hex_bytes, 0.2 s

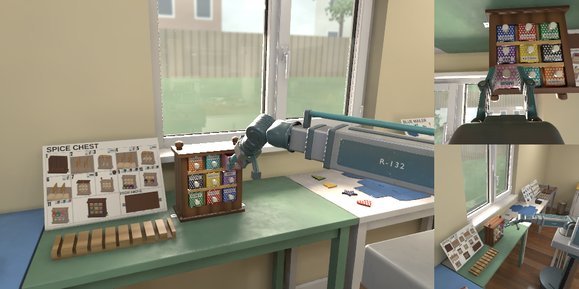R 68 305 994, -25 67 70, -94 0 -34, 40. Base. Camera 1318, 0 23 97, 100 0 0

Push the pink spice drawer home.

800800800800800800B68800800800
